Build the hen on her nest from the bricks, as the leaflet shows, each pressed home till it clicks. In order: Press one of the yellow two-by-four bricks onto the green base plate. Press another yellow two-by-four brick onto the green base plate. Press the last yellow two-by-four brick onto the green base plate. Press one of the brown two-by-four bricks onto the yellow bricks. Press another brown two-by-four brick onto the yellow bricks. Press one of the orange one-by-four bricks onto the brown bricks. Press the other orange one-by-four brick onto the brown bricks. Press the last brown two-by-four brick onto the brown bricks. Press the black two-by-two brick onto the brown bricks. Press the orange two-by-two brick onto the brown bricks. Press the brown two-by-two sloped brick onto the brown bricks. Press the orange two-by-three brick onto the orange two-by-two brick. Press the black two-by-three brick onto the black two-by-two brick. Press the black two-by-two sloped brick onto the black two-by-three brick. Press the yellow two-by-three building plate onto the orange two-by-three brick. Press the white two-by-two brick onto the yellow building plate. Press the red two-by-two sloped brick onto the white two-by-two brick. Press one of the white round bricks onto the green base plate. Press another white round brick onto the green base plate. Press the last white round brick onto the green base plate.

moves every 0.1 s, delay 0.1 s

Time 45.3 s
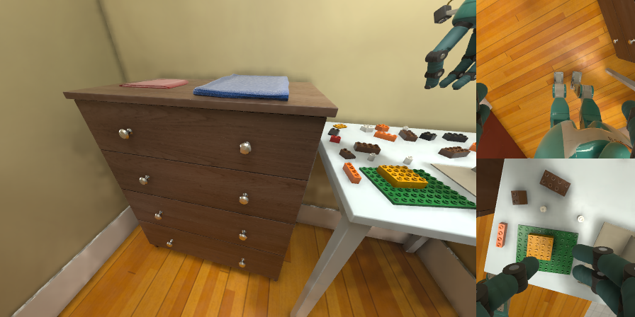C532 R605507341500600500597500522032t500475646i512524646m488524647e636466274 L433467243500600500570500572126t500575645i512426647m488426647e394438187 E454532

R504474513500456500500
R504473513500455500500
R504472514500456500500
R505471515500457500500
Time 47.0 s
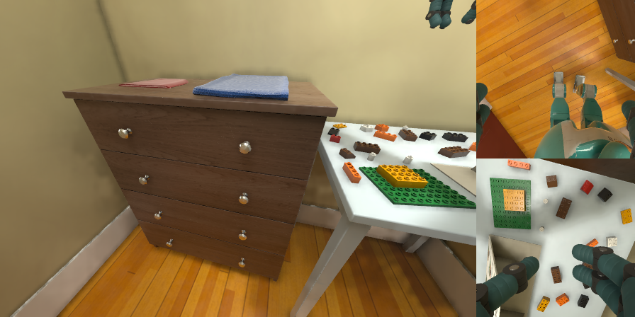C532 R610480357500600500495500600032t500475646i512524646m488524647e628453290 L433467243500600500570500572126t500575645i512426647m488426647e394438187 E454532

B485485492
B481481489
B477476487
B473472485
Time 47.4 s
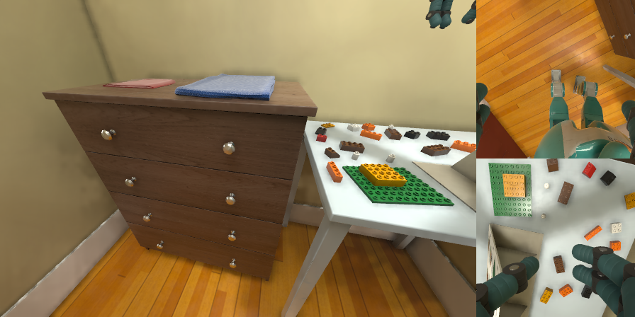C532 R610480357500600500495500600032t500475646i512524646m488524647e626453291 L433467243500600500570500572126t500575645i512426647m488426647e392438186 E454532

B470469484
B467467483
B465465481
B464464480
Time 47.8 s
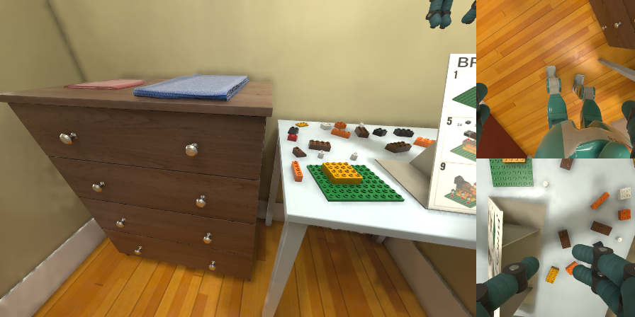C532 R610481357500600500495500600032t500475646i512524646m488524647e628453290 L433467243500600500570500572126t500575645i512426647m488426647e394438187 E454532

B464464480
B465464481
B466465481
B467467482
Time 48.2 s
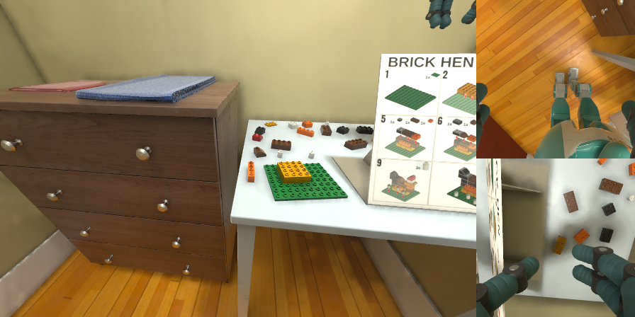C532 R610481357499600500495500600032t500475646i512524646m488524647e625453291 L433467243500600500570500572126t500575645i512426647m488426647e391438186 E454532

B470469483
B473472485
B476475487
B480479489
